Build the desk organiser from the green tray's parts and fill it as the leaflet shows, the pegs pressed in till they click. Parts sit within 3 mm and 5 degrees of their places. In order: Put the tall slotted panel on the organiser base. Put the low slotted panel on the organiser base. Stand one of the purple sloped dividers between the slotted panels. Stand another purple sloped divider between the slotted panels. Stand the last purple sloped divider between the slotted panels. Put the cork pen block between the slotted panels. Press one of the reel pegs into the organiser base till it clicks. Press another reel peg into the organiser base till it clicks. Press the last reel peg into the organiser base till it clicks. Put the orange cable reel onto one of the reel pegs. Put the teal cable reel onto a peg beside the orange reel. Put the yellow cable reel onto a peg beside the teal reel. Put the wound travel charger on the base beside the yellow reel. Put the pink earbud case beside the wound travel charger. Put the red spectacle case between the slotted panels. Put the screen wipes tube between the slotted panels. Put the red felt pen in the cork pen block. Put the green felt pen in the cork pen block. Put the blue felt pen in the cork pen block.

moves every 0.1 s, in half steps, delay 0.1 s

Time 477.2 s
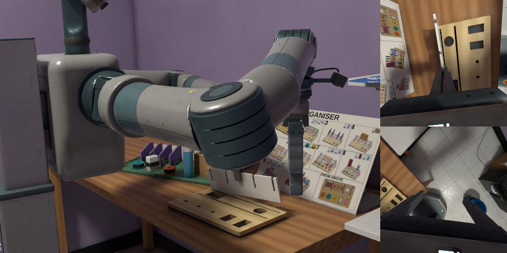C510 R549573477500600500482500402128e512526404 L533611601519598503425516435005e482542675

L493506502494502507500
L496504505489502509500
L500504508488500511500
L502502509488500513500
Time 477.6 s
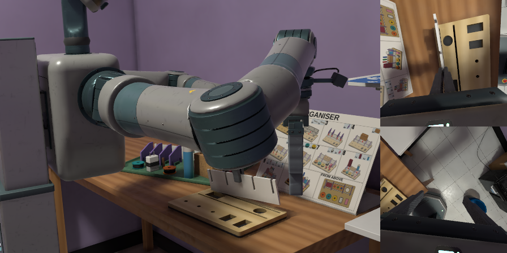C510 R549573477500600500482500402128e512526404 L533612601516599501424513436005e481542675

L502504509488500511500
L501504511490500512500
L500506508493500510500
L500508506499500510500
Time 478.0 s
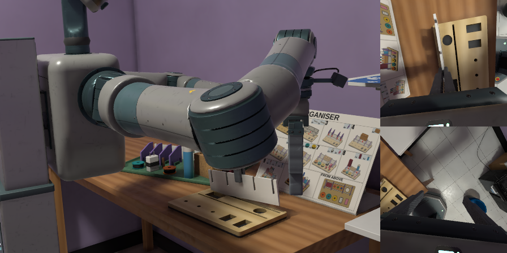C510 R549573477500600500482500402128e512526404 L533613602509599495423504436005e480544676

L499512502504500509500
L498514501506500508500
L498514499509500507500
L498514499509500507500
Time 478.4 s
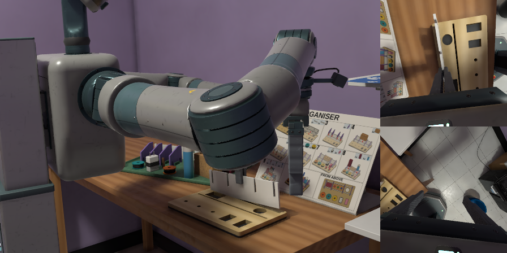C510 R549573477500600500482500402128e512526404 L534614602504600495423500436005e481544675

L498514499509500507500
L500514500507500506500
L498512499
L498508501503500503500
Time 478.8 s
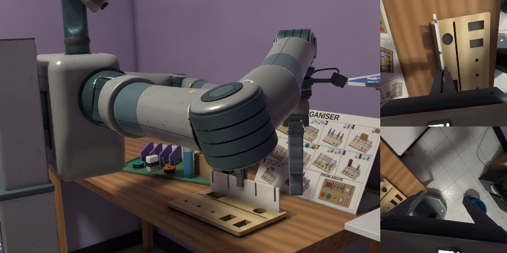C510 R549573477500600500482500402128e512526404 L534616602501600498423500436005e484545672

hold
hold
hold
L498500501502500501519
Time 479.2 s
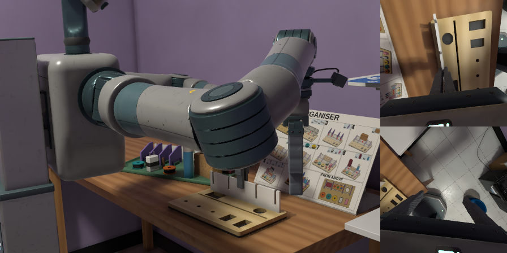C510 R549573477500600500482500402128e512526404 L535617602500600500423500436005e485545671

hold
hold
L498498501
L498492501
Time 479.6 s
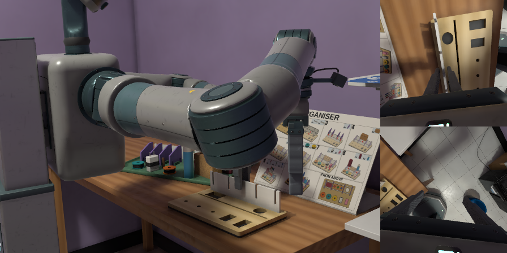C510 R549573477500600500482500402128e512527404 L534618602500600500423500436024e485545670

L495472503
L494446507
L490420520e490446520
L485406537500498500500
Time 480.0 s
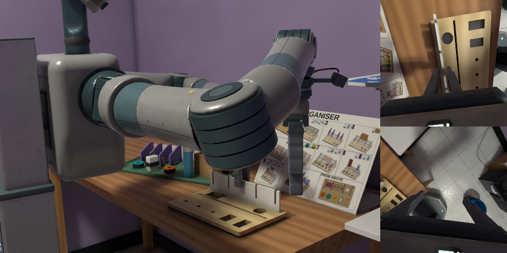C510 R549573477500600500482500402128e512526404 L534615602500600501423500436024e485543671

L476406564500496500500
L465420588500494500500
L456442612500494500500
L449464629500492500500
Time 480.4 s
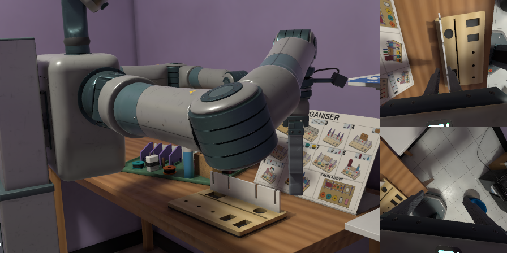C510 R549573477500600500482500402128e512527404 L532601610500600501424500435024e480534677

L446480638500492500500
L443490642500492500500
L445496642500492500500e385494575
L442498644500490500500
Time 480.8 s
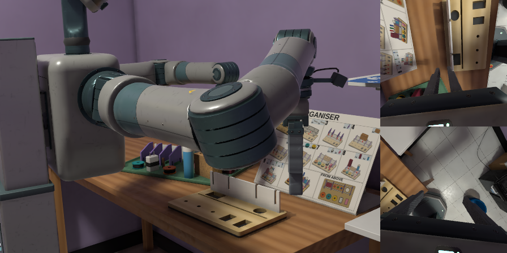C510 R549573477500600500482500402128e512527404 L525597630500600500427500432024e465532690

L444498644500490500500
L444498644500490500500
L444498644500490500500
L442498644502490501500
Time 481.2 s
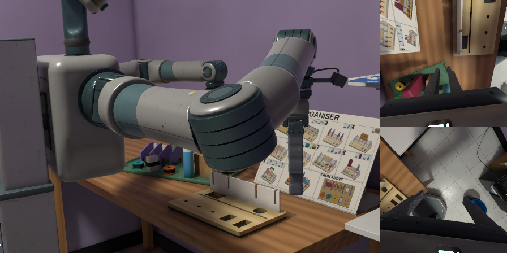C510 R549573477500600500482500402128e512527404 L517597651501600500430500428024e447532701

L442498644502488501500e395498532
L442500644502488501500e403492526
L444500644500488500500
L444502644500490500500
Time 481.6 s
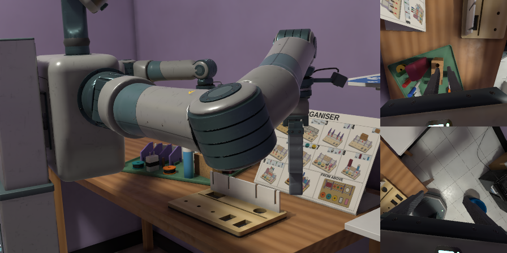C510 R549573477500600500482500402128e512527404 L509597673500600500434500424024e430532707

L444502644500490500500
L442504644502490501500
L442506644502490501500
L442508644502490501500
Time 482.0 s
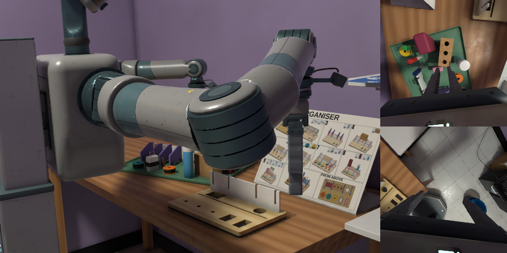C510 R549573477500600500482500402128e512527404 L501597695500600499439499421024e417532709

L444512644502490501500e453500503
L445514642502490501500e462500502
L446520637502492499500e470498502
L449522629502492499500e479508500
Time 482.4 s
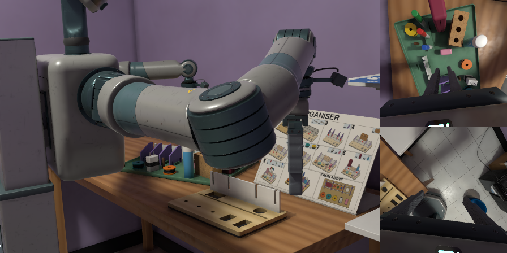C510 R549573477500600500482500402128e512527404 L494599717500600499443499418024e409532710

Re503502503 L454528616502494499500e487510501
L461532601502494501500e496512499
L466538582
L476538564
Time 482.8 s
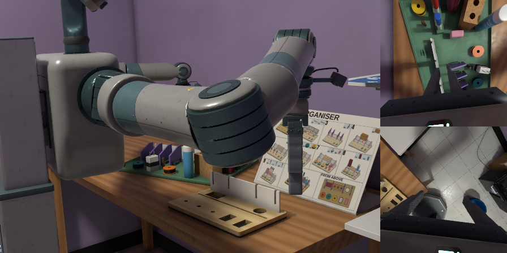C510 R549573477501600500482500402128e512526404 L487603736500600499446499416024e406533710

L481544545502498499500
L487546530
L491540516
L496530507
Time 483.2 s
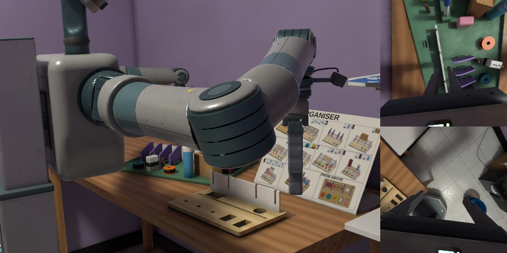C510 R549573478500600500482500402128e512526404 L484610744500600499447499415024e406536710

L498518501
L498510499
hold
hold
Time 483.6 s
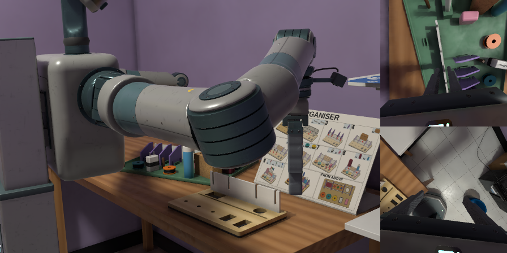C510 R549573477500600500482500402128e512526404 L483614746500600500447500415024e406537710

hold
hold
hold
L501498498
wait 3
L499500498
L499508498
L499520498
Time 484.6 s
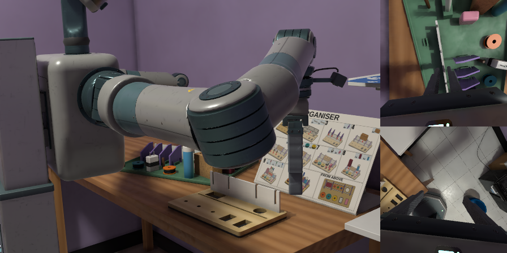C510 R549573477500600500482500402128e512526404 L484614745500600500447500415024e406537710

L500536500
L500548500
L500548500
L499540498
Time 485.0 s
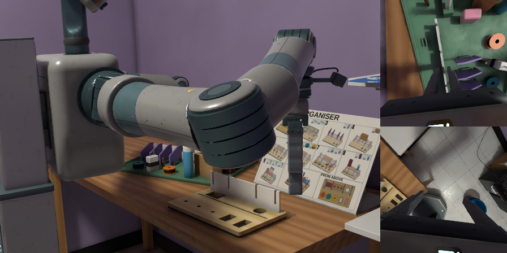C510 R549573477500600500482500402128e512526404 L484619745500600500447500415024e407539710

L499524498
hold
hold
hold
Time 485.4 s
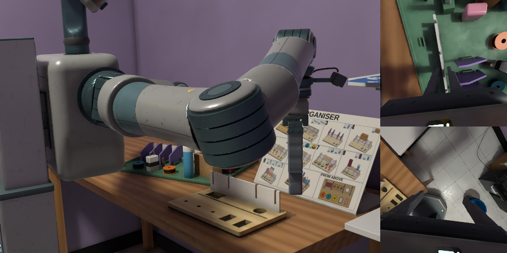C510 R549573478500600500482500402128e512526404 L484624745500600500447500415024e407541710

hold
L498500499500500500476
hold
hold
hold
